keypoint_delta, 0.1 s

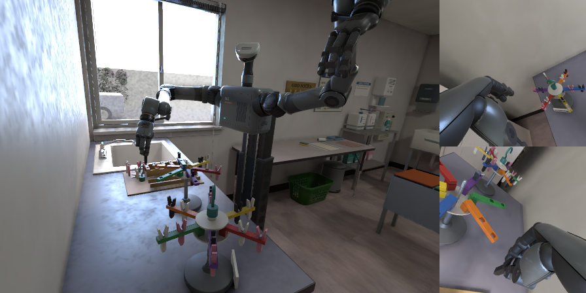R -313 315 923, -12 99 -2, 13 0 -99, 5, tips 17 36 123, 24 57 125, 6 58 124, -14 43 56. L 281 -44 553, 0 100 0, 73 0 68, 96, tips 17 13 122, 29 -106 123, 6 -107 125, -18 -107 121. Base. Camera 535, 2 28 96, 100 -6 0

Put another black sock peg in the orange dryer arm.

R533478469505500501498500510t501511497i499493498m500497499r500500500 L500500500500500500500500500 B500500500
